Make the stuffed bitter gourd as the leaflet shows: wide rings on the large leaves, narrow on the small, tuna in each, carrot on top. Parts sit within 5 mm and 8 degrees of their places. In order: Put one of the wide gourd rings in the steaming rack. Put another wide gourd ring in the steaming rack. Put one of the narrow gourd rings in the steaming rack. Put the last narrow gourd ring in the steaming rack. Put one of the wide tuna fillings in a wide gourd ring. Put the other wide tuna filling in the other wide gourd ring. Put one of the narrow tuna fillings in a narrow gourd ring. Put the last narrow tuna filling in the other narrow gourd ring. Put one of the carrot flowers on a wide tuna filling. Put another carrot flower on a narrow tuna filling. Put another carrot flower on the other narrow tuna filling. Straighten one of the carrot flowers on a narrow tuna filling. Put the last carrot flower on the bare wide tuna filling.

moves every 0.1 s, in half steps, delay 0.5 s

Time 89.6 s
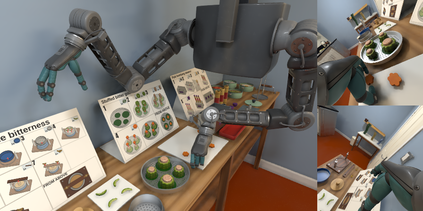C523 R429548399500600500436500423096t515488623i521606624m504606625r487607622e467561479 L540642429500600500546500589025t517481606i516425607m506456574r490460566e643589441

Li501505500
Lt500497500i500502500
Lt500500499i500502499r500500499
Lt501497499i501504498m500500497r500500497
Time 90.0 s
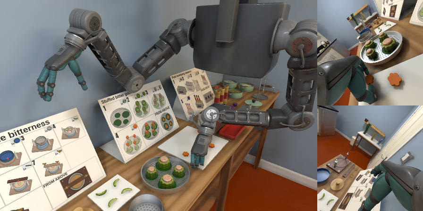C523 R429548399500600500436500423096t515488623i521606624m504606625r487607622e467561479 L540642429500600500546500589018t517477606i517431607m506456574r490460566e643589441

Lt501495498i501506497
Lm500500497r500500497
Lt500493498i501507498m500500497r500500497
Lm500500497r500500497
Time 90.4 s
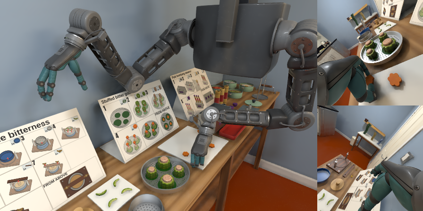C523 R429548399500600500436500423096t515488623i521606624m504606625r487607622e467561479 L540642429500600500546500589015t516475607i518434608m506456574r490460566e643589441

Li501508498m500500497r500500497
Lm500500497r500500497
hold
L500492500t501497498i501505498m500500497r500499497
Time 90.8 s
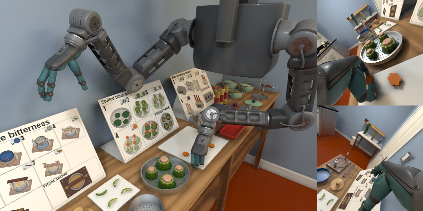C523 R429548399500600500436500423096t515488623i521606624m504606625r487607622e467561479 L540642429500600500546500589013t517474606i518435607m506456571r490460563e643589441

L496472497t500499499i500503499m500500497
L486454488500496500500m500499498r500498499
L466448471500488500500m500499500
L446456453500482500500i501504498r500499501
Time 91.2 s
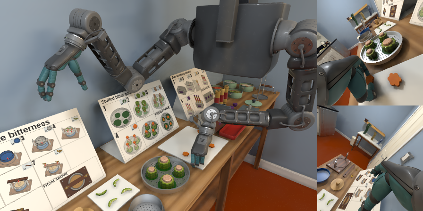C523 R429548399500600500436500423096t515488623i521606624m504606625r487607622e467561479 L540642429500600500546500589012t517473607i518435608m506456568r490460560e643589441

L434472443500480500500e417516487
L428486438498480500500e411516460
L427494432498480500500t500498498i501505498e409508462
L429498437500480500500t500497498e412502456
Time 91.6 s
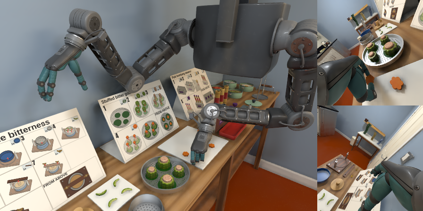C523 R429549399500600500436500423096t515488623i521606624m504606625r487607622e467561479 L539636428500600500545500589012t517473607i517435608m506456564r490458557e642589442

L434500443500480500500i501506498m500500499r500500499e418498439
L443500447500482500500t500496499e429494435
L456498459500488500500t500496498i501507497m500500498e446490445
L470498473500492500500t500495498r500499499e463490462
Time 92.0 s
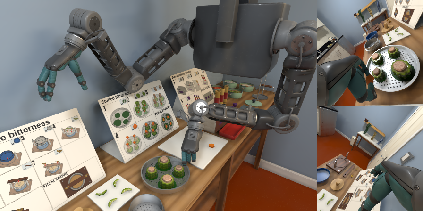C523 R429548399500600500436500423096t515488623i521606624m504606625r487607622e467561479 L526630417500600500532500595013t517473607i518435608m506455565r490457558e625593439

L488500488e485494481
hold
hold
L500500500t500498498i500505498
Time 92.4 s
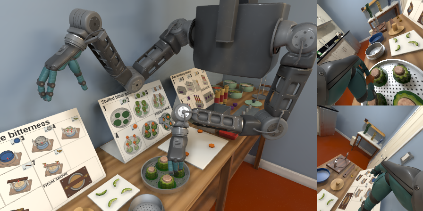C523 R429548399500600500436500423096t515488623i521606624m504606625r487607622e467561479 L511630404501600500518500598013t517473606i518435608m506455564r490457557e607592427

Lt500499499i500504499r500501500
Lm500500502r500501501
Lr500501502
hold
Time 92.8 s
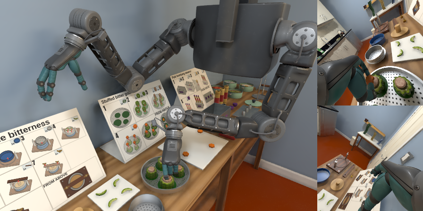C523 R429548399500600500436500423096t515488623i521606624m504606625r487607622e467561479 L507630400501600500515500599012t517473607i518435608m506455563r490457556e602591422

L498504500500498502500
L498516502496492501500e494498487
L498522502496490501500e491496480
L498512500498494502500e494498487
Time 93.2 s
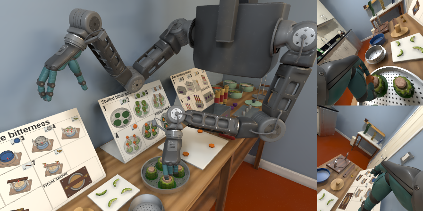C523 R429548399500600500436500423096t515488623i521606624m504606625r487607622e467561479 L507630400501600500515500599013t517473607i517435608m506455563r490457556e602591422

hold
L500500500
hold
Lt500499499i501503499m500500501
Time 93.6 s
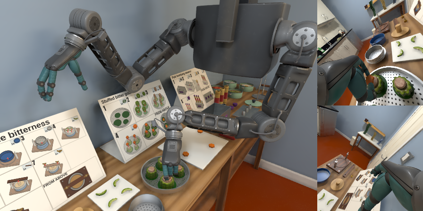C523 R429548399500600500436500423096t515488623i521606624m504606625r487607622e467561479 L507631401500600499512501599013t517473607i517435608m506455565r490458558e602591421

L500502500t500499500i500501500m500500501e499498492
Lt500502500i500498500m500500499e498498488
L500500500t499504500i499496500m500500499
L502492502t499508500i499492499m500500501r500501501
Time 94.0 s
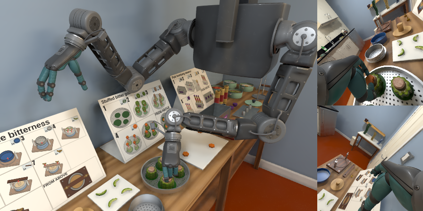C523 R429548399500600500436500423096t515488623i521606624m504606625r487607622e467561479 L507633401499600498510503600013t517473607i517435608m506455565r490458558e601590419

L503478507t499509500i499491499m500501505r500501504
L509470518500504500500t500505500i500494500m500501507r500501505
L524474542500510498500t500501500i500498500m500501506r500501505
L537486564500514498500m500500504r500501504
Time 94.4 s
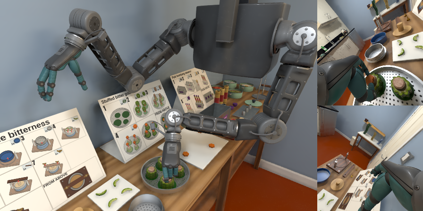C523 R429548399500600500436500423096t515488623i521606624m504606625r487607622e467561479 L507633400499600498510502600015t517474607i517433608m506455565r490458558e601590418

L543494579500518500500m500500503e543508513
L546498584502520500500r500500502e545508511
L548500584502520498500e544506515
L548502586502520498500e542506519
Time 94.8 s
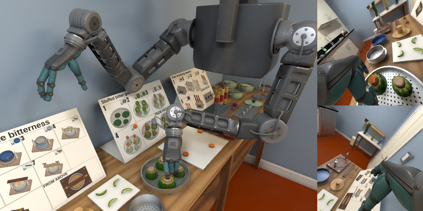C523 R429548399500600500436500423096t515488623i521606624m504606625r487607622e467561479 L508628403499600498512503599027t516482607i517424608m506456570r490459562e602590418

L546506586500520498500e540504518
L543516579500518498500e536502516
L536528568502518498500e533500511
L528540553502516498500e530500505
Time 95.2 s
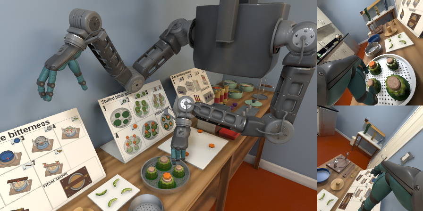C523 R429548399500600500436500423096t515488623i521606624m504606625r487607622e467561479 L518627420499600498525502597026t516482607i516425608m506457574r490460566e611592421

L518544531502512500500
L508536513502508500500
hold
L500504500
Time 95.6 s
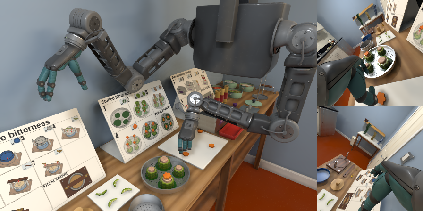C523 R429548399500600500436500423096t515488623i521606624m504606625r487607622e467561479 L527629438500600499539501592026t516482607i516425608m506457574r490459566e620593425

hold
hold
hold
L500502500
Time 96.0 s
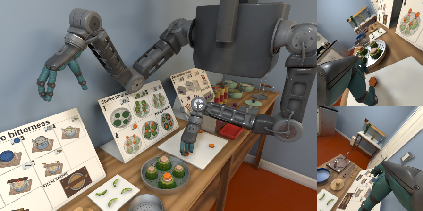C523 R429548399500600500436500423096t515488623i521606624m504606625r487607622e467561479 L531637444500600500546500589026t516482607i516425608m506457574r490459566e624593425

L500506500
L500510500
L500512500
L500512500
L500510502
L500510502
L500510500
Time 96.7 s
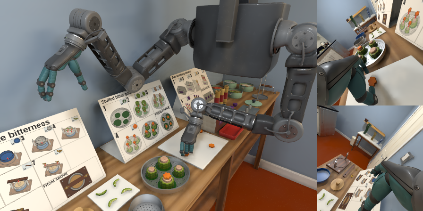C523 R429548399500600500436500423096t515488623i521606624m504606625r487607622e467561479 L531638444500600500546500589026t516482607i516425608m506457574r490459566e625593425

L500508500
L500504500500502500500
hold
L500500500500500500500
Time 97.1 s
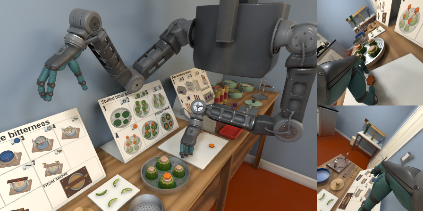C523 R429548399500600500436500423096t515488623i521606624m504606625r487607622e467561479 L531640444500600500546500589026t516482607i516425608m506457574r490459566e625593425

hold
hold
hold
hold
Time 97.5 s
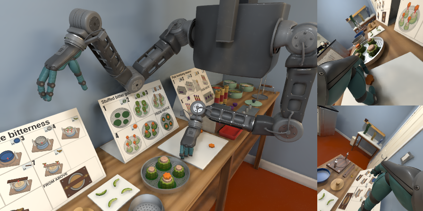C523 R429548399500600500436500423096t515488623i521606624m504606625r487607622e467561479 L531642445500600500547500588026t516482607i516425607m506457574r490459566e625593425

hold
Lt500495499i500505500
hold
Lt501496500i501505500
Li501505500
Li501505500
Lt500498500i500505500
Lt500497500i500505500
Li500502500
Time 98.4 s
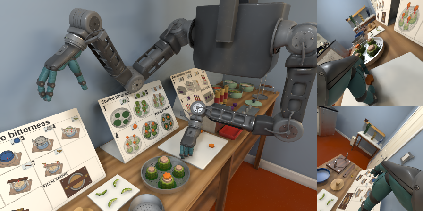C523 R429548399500600500436500423096t515488623i521606624m504606625r487607622e467561479 L531642445500600500547500588021t516478606i517428608m506457574r490459566e625593425

Lt500498499i500502499r500500499
Lt500496498i501504498m500500497r500500497
Lt500494498i501506497
Lm500500497r500500497
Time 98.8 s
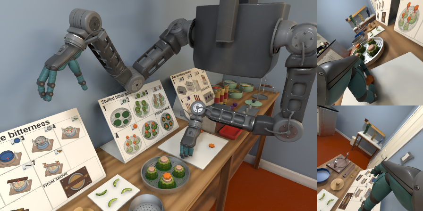C523 R429548399500600500436500423096t515488623i521606624m504606625r487607622e467561479 L531642445500600500547500588016t517476607i518434608m506457574r490459566e625593425

Lt500494498i501508497m500500497r500500497
Lt501493498m500500497
Lm500500497r500500497
Lm500500497r500500497
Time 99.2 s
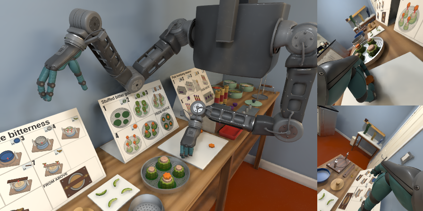C523 R429548399500600500436500423096t515488623i521606624m504606625r487607622e467561479 L531642445500600500547500588013t517474606i518435608m506456573r490459564e625593425

hold
L498488500m500500497r500499497
L495464495
L480448483500504500500m500500497
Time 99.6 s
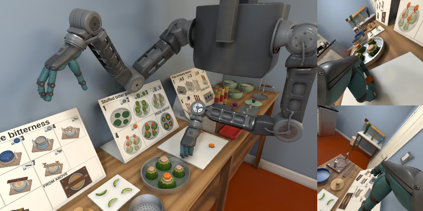C523 R429548399500600500436500423096t515488623i521606624m504606625r487607622e467561479 L531642445500600500547500588012t517473607i518436607m506456569r490459561e625593425

L455448463500508500500t500494497m500499498r500499499
L433458445500508500500
L423476438500508500500e442496467
L417490433500510500500
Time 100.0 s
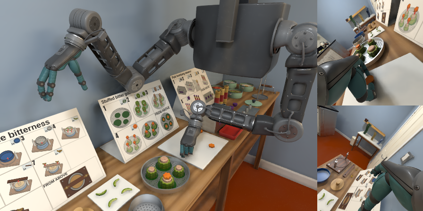C523 R429548399500600500436500423096t515488623i521606624m504606625r487607622e467561479 L531640444500600500547500588012t517473607i518436608m506456565r490459557e625593425

L416496430500512500500
L419498433500510502500
L423500438500510502500
L433500445500508500500e452482472
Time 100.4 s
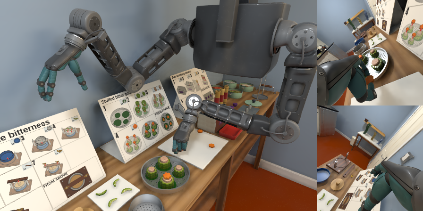C523 R429548399500600500436500423096t515488623i521606624m504606625r487607622e467561479 L520630436500600500551500586012t517473607i518435608m506456563r490458556e619593423

L448498456500506502500
L466500471500504502500
L486500488
hold
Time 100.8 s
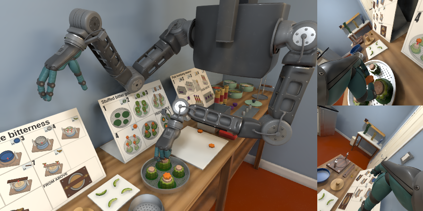C523 R429548399500600500436500423096t515488623i521606624m504606625r487607622e467561479 L502629421500600500558500582012t517473607i518435608m506455563r490458556e606591416

hold
hold
hold
L502514502500500502500
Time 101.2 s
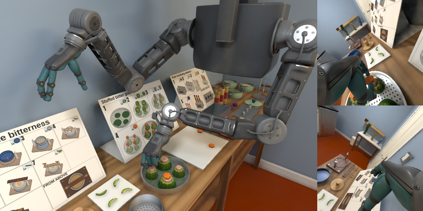C523 R429548399500600500436500423096t515488623i521606624m504606625r487607622e467561479 L492629413500600500561500579012t517473607i518435608m506455563r490458556e597588411

L503524505499498504500
L503518505
hold
hold
L500502500t500496498i501506498r500499500
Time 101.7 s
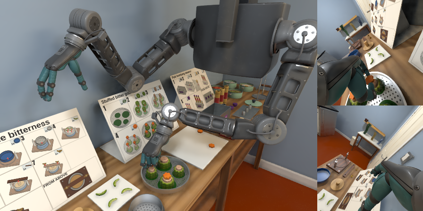C523 R429548399500600500436500423096t515488623i521606624m504606625r487607622e467561479 L492629413499600500561501579012t517473607i518435608m506455563r490458556e597588411

Lt500499499i500502499r500499500
L500500500t500501500i500499500r500501500
L500494500t500504500i500497500r500501500
L505480507500502500500t499506501i499495500
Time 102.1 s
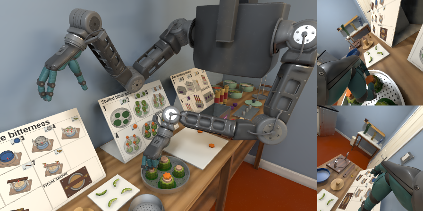C523 R429548399500600500436500423096t515488623i521606624m504606625r487607622e467561479 L492632413498600500560502580012t517473607i518435608m506455563r490458556e598588412

L514468516498506500500t499509499i499490499m500501505r500501504
L530472539498518498500t499506500i499492500m500500506r500502506
L548484560500530498500t500503499m500500506r500502508e545508487
L558494570500536500500i500499500m500500506e555508482
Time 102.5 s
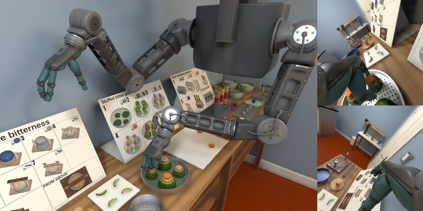C523 R429548399500600500436500423096t515488623i521606624m504606625r487607622e467561479 L492633413498600500560502580014t517473607i517434608m506455563r490458556e598588412

L558498572500538500500m500501505r500500504e555506484
L557500576500538498500e550504487
L558500574500538498500m500500502e546502489
L558500574500538498500e542500488
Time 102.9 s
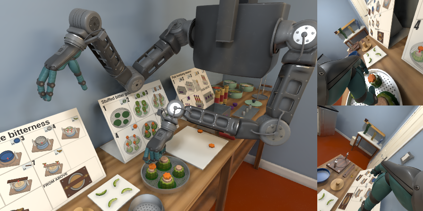C523 R429548399500600500436500423096t515488623i521606624m504606625r487607622e467561479 L497627419499600499568502574026t516482607i516425608m506456568r490460561e601589412

L558500574502538498500e538498488
L558500574502538498500e534498487
L558502572500538498500e530498488
L560502574500536498500e526496492
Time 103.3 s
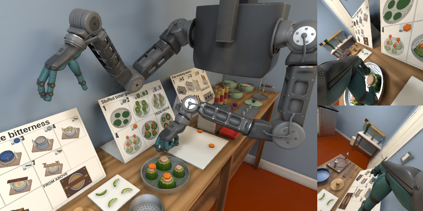C523 R429548399500600500436500423096t515488623i521606624m504606625r487607622e467561479 L510626435498600499586502551026t517482606i516425607m506457573r490460565e612590409

L558500574500536500500
L558500574500538500500
L558500574500538498500
L558500574500538498500e507498495
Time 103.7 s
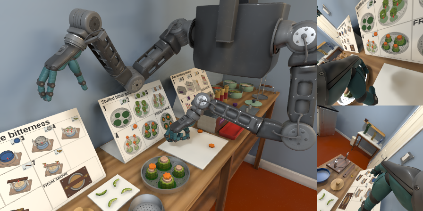C523 R429548399500600500436500423096t515488623i521606624m504606625r487607622e467561479 L522626451499600500597501525026t517482606i516425607m506456574r490460566e621590406

L558500574502538498500e503498494
L558502572502538498500e502500498
L558508572500538498500e499502504
L554522569500536498500e495502503
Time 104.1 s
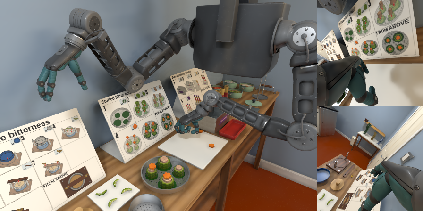C523 R429548399500600500436500423096t515488623i521606624m504606625r487607622e467561479 L535626467499600499600501497026t517482606i516425607m506456574r490460566e626589405

L546536560500534500500
L530544539500530500500
L517546519502522498500
L505530505502512498500
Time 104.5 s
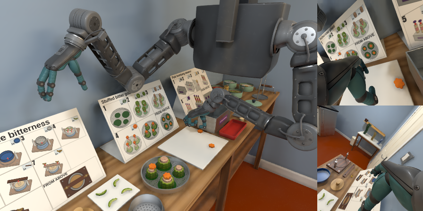C523 R429548399500600500436500423096t515488623i521606624m504606625r487607622e467561479 L548627483500600500595500469026t517482606i516425607m506456574r490460566e628589404

hold
hold
hold
hold
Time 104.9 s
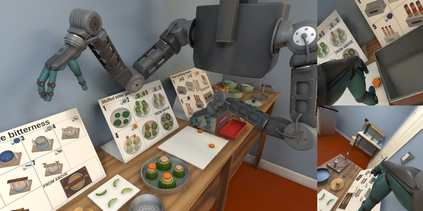C523 R429548399500600500436500423096t515488623i521606624m504606625r487607622e467561479 L557635494500600499585499447026t517482606i516425607m506456574r490460566e626590405

L500502500
L500506500
L502510502
L502512502
L502512502
L502512500
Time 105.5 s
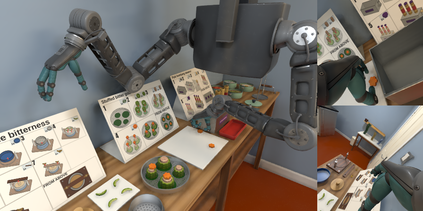C523 R429548399500600500436500423096t515488623i521606624m504606625r487607622e467561479 L557637495500600500583500444026t517482606i516425607m506456574r490460566e626589404

L502512500
L500510500
L500506502
hold
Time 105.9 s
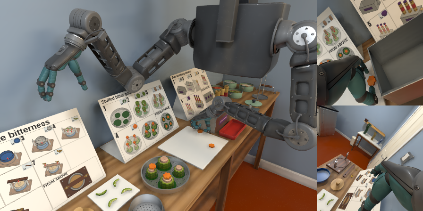C523 R429548399500600500436500423096t515488623i521606624m504606625r487607622e467561479 L557639495500600500583500444026t517482606i516425607m506456574r490460566e626589404

hold
hold
Lt500495500i500505500
hold
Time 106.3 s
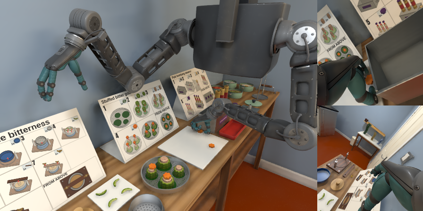C523 R429548399500600500436500423096t515488623i521606624m504606625r487607622e467561479 L557642495500600500583500444026t517482606i516425607m506456574r490460566e626589404

hold
Li500505500
hold
Lt500502500i501505500
Lt500504500i501505500
Li501505500
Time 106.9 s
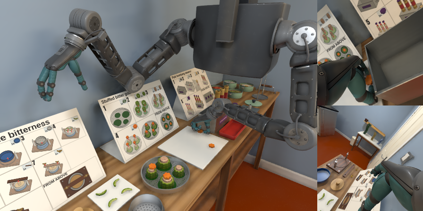C523 R429548399500600500436500423096t515488623i521606624m504606625r487607622e467561479 L557642495500600500583500444021t517479606i517428607m506456574r490460566e626589405

Li500505500
Li500505500
Li500505500
Li500501500
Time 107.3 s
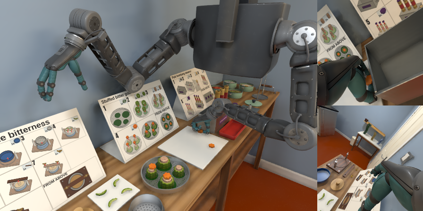C523 R429548399500600500436500423096t515488623i521606624m504606625r487607622e467561479 L557642495500600500583500444017t517477606i517433607m506456574r490460566e626589405

Lt500497500i500501499m500500499
Lt500494499i501503498m500500497r500500497
Lt500492498i501506497
Lt500494498m500500497r500500497
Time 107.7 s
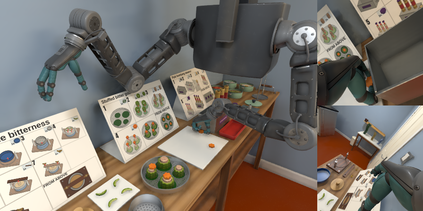C523 R429548399500600500436500423096t515488623i521606624m504606625r487607622e467561479 L557642495500600500583500444018t517481606i518439608m506456574r490460566e626589405

Lt500494498i502509496m500500497r500500497
Li502509496m500500497
Lt499496498m500500497r500500497
Lm500500497r500499497
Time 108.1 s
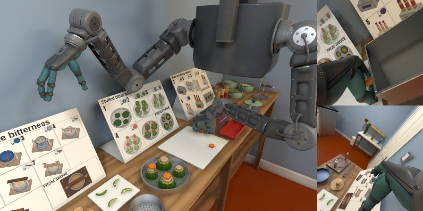C523 R429548399500600500436500423096t515488623i521606624m504606625r487607622e467561479 L557642495500600500583500444015t517478607i518439608m506456572r490460564e626589405

hold
L499490496m500500497r500499498
L495466491500498500500
L488448474500496502500i501510495m500499497r500499498e493494479
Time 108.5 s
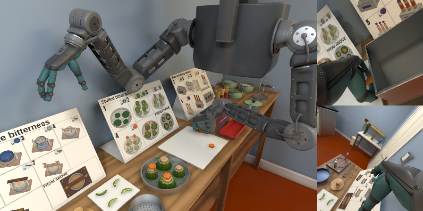C523 R429548399500600500436500423096t515488623i521606624m504606625r487607622e467561479 L557642495500600500583500444013t518475607i519438609m506456569r490460561e626589405

L474448445500494500500
L462462417500492500500
L454478404500492500500
L454492402500492500500
